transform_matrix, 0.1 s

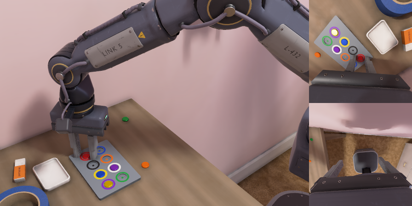R 441 64 989, 0 0 -100, 0 -100 0, 110. L 475 547 779, 0 0 -100, 84 55 0, 27. Camera -20 843 1299, 57 -60 -57, -72 -69 1
right matrix: 1.000 -0.001 -0.003 0.441 -0.001 -1.000 -0.002 0.064 -0.003 0.002 -1.000 0.989; gripper: 0.110
left matrix: -0.548 0.837 -0.002 0.475 0.837 0.548 -0.002 0.547 -0.001 -0.003 -1.000 0.779; gripper: 0.027

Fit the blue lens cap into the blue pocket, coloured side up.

right matrix: 1.000 -0.001 -0.002 0.442 -0.001 -1.000 -0.001 0.064 -0.002 0.001 -1.000 0.989
left matrix: -0.548 0.837 -0.002 0.475 0.837 0.548 -0.002 0.547 -0.001 -0.003 -1.000 0.781; gripper: 0.032
